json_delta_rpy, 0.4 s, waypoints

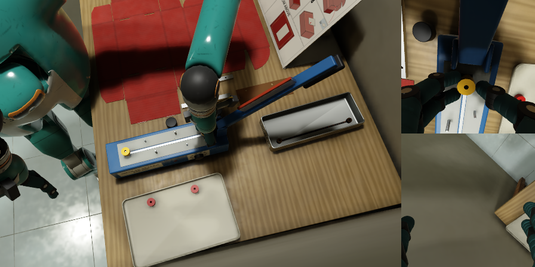R 392 -91 285, 20 -43 -88, -27 84 -48, 126, tips 0 -75 146, 12 74 147, -12 74 147. L 406 314 98, 1 0 -100, 95 -30 1, 17, tips 0 18 145, 12 -17 147, -12 -16 146. Base. Camera 643 172 829, -30 17 -94, 58 81 -5

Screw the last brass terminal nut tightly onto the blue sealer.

{"right": {"position": {"x": -0.3, "y": -0.4, "z": -0.3}}, "left": {"position": {"x": -0.1, "y": 1.3, "z": 0.1}, "rotation": {"roll": -0.3, "pitch": 0.3, "yaw": 37.9}, "grip": 0.08, "thumb": {"thumb_x": 0.0, "thumb_y": -3.0, "thumb_z": 0.0}, "index": {"index_x": 0.0, "index_y": 5.0, "index_z": 0.0}, "middle": {"middle_x": 0.0, "middle_y": 4.1, "middle_z": -0.1}}, "base": {"forward": -0.1, "left": -0.2, "turn_left": 0.0}}
